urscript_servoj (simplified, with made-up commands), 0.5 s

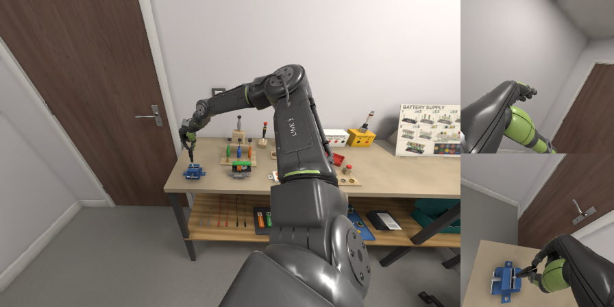R joints -43 130 18 79 133 -31 -10, 577 -430 1014, 1 0 -100, 99 15 1, 3, tips 14 34 125, 18 59 125, 6 45 70, -9 42 62, -22 40 57. L joints 42 71 10 142 49 -69 112, 413 272 1334, 78 -61 -16, -62 -68 -40, 96, tips 15 12 123, 21 -106 124, 4 -106 125, -13 -107 122, -28 -104 102. Torso joints 407. Base. Head -53 35. Camera 75 -71 1394, 49 -65 -57, -80 -60 0
right: servoj([-0.7440, 2.2704, 0.3122, 1.3787, 2.3229, -0.5339, -0.1718])
right: rq_move(247)
right: set_thumb([0.014, 0.034, 0.125])
right: set_index([0.018, 0.059, 0.125])
right: set_middle([0.006, 0.045, 0.070])
right: set_ring([-0.009, 0.042, 0.062])
right: set_little([-0.022, 0.040, 0.057])
left: servoj([0.7277, 1.2439, 0.1754, 2.4697, 0.8478, -1.2101, 1.9572])
left: rq_move(0)
left: set_thumb([0.015, 0.012, 0.123])
left: set_index([0.021, -0.106, 0.124])
left: set_middle([0.004, -0.106, 0.125])
left: set_ring([-0.013, -0.107, 0.122])
left: set_little([-0.028, -0.104, 0.102])
set_torso([0.407])
set_base([0.000, 0.000, 0.0000])
set_head([-0.9234, 0.6110])

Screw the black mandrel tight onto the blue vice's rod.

right: servoj([-0.7440, 2.2710, 0.3113, 1.3801, 2.3228, -0.5329, -0.1702])
right: rq_move(231)
right: set_thumb([0.010, 0.031, 0.124])
right: set_index([0.021, 0.063, 0.124])
right: set_middle([0.006, 0.045, 0.069])
right: set_little([-0.021, 0.041, 0.057])
set_head([-0.9213, 0.6110])
